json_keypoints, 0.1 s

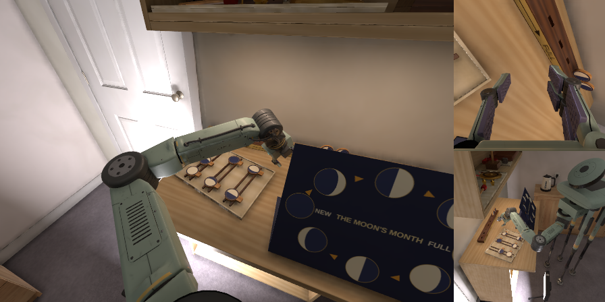R 667 -373 73, 24 -56 -80, 15 -79 60, 58. Base. Camera 239 -23 511, 75 -21 -63, -26 -96 0
{"arm": {"points": [638.6, -306.1, 168.1, 660.9, -342.2, 49.3, 672.9, -403.9, 96.1]}, "base": [0.0, 0.0, 0.000]}

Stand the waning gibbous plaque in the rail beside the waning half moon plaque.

{"arm": {"points": [653.3, -249.5, 170.6, 654.0, -283.6, 49.1, 683.6, -342.7, 91.0]}}
